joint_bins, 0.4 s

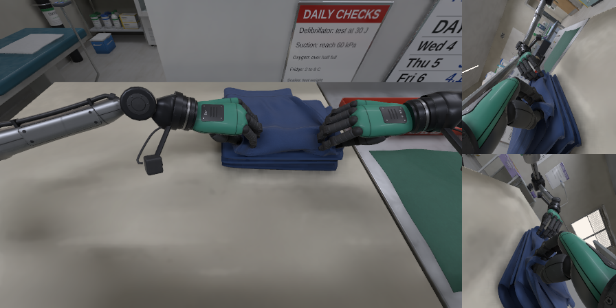R joints 67 83 -59 108 148 -58 -100, 472 -215 72, 29 47 -84, -15 88 44, 2, tips 16 42 123, 23 59 127, 4 58 126, -12 54 121, -28 56 109. L joints 85 51 -78 116 107 -32 -53, 478 -33 73, 31 -45 -84, 14 90 -42, 1, tips 13 -43 123, 23 -59 126, 4 -59 126, -13 -55 122, -27 -56 109. Torso joints 159. Base. Head 0 36. Camera 189 0 374, 65 0 -76, 0 -100 0

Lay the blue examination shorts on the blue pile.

128 129 128 127 129 127 127 39 128 122 129 128 132 127 128 132 128 128 131 128 128 132 128 127 130 130 129 131 127 127 42 128 136 129 127 124 128 128 123 128 128 124 128 128 124 128 128 128 128 128 128 128
